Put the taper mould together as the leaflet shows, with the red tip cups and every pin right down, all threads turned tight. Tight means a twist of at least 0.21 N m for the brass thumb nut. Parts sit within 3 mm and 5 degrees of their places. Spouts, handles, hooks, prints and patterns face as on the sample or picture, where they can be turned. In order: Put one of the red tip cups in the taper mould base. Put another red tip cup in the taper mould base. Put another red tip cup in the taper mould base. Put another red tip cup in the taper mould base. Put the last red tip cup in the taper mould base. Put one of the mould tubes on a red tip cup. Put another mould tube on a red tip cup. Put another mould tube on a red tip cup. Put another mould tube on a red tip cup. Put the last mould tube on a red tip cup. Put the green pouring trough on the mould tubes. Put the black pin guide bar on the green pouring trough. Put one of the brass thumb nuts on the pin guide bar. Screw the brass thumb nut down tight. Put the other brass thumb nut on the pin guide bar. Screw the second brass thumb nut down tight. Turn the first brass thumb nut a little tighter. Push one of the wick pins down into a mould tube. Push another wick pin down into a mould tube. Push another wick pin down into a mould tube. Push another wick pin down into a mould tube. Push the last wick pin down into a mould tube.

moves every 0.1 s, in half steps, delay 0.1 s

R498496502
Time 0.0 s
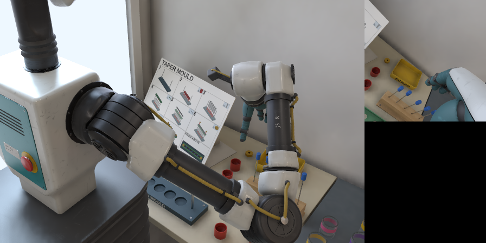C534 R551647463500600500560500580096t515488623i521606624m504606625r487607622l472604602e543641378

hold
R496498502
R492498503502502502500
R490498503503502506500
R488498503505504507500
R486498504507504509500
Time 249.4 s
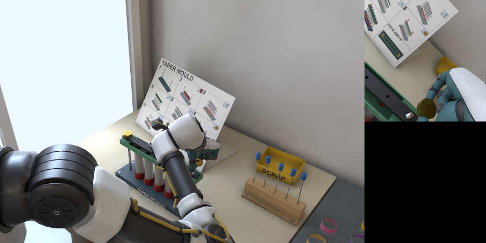C534 R515686468500600500551500586013t516527606i517566608m507545563r490543556l478541551e514657369

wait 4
R498498502
hold
hold
hold
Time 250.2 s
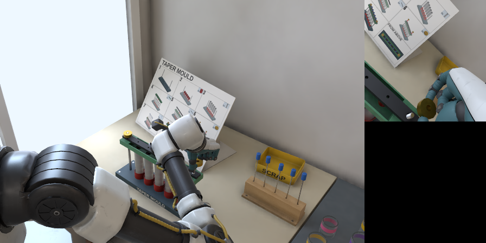C534 R515686468500600500551500586013t516527606i517566608m507545563r490543556l478541551e513658369

hold
R494498499
R490502497
R487504495
R485504496
R487504495
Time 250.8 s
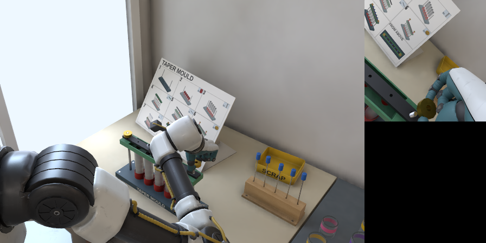C534 R514687468500600500551500586013t516527606i517566608m507545563r490543556l478541551e512659369

R488504497
R492506497
R494508499
R498510498
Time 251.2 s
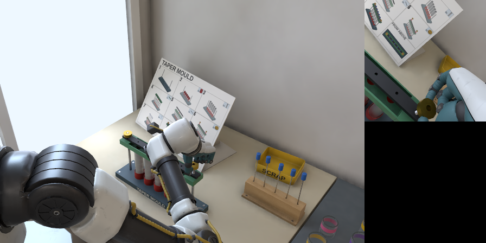C534 R512689467500600500551500586013t516527606i517566608m507545563r490543556l478541551e510661368

R498510500
R498510500
R496510500
R496510500
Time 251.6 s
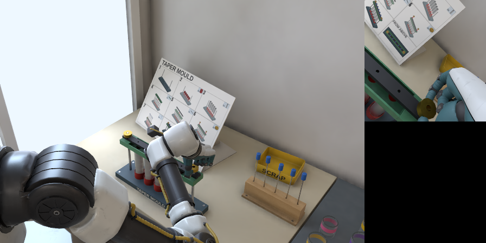C534 R512691467500600500551500586013t516527606i517566608m507545563r490543556l478541551e508663368

R498510498
R498510498
hold
R498496500t501504499
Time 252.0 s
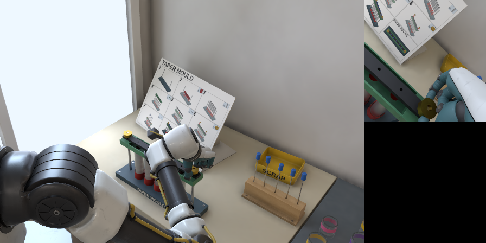C534 R512693467500600501551500586013t516527606i517566607m507545563r490543556l478541551e507663367

hold
R498496500
hold
hold
hold
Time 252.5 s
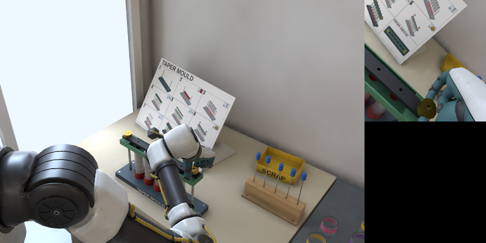C534 R512692467500600500551500586013t517527606i517566608m507545563r490543556l478541551e508663368

R496498498500516500500
R498498498500534500500
R498498500500556500500
R498498498500572498500
